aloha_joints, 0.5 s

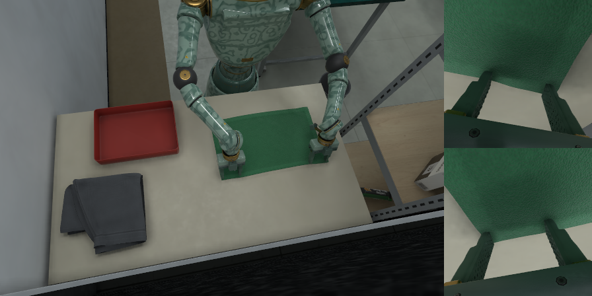R joints 84 20 -91 54 -131 68 21, 696 -184 18, 37 1 -93, -1 100 1, 66. L joints 71 21 -60 55 70 -81 -127, 696 221 19, 37 1 -93, 0 100 1, 65. Torso joints 273. Base. Camera 1002 -346 1136, -36 12 -93, 18 98 6
[1.236, 0.369, -1.055, 0.964, 1.223, -1.422, -2.220, 0.59, 1.467, 0.353, -1.593, 0.940, -2.283, 1.182, 0.372, 0.60, 0.273, 0.000, 0.000, 0.000]

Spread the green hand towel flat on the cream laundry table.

[1.267, 0.392, -1.038, 1.030, 1.267, -1.514, -2.171, 0.59, 1.526, 0.388, -1.599, 1.017, -2.281, 1.248, 0.375, 0.60, 0.273, 0.000, 0.000, 0.000]
